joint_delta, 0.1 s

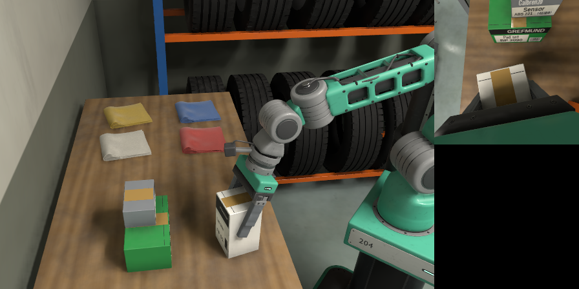R joints 44 -27 50 92 -7 45 -7, 414 -302 81, 30 -18 -94, -52 -85 0, 80. Torso joints 470. Camera 1001 77 750, -67 -50 -55, -60 80 1

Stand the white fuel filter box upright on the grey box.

R500502476481499541511490
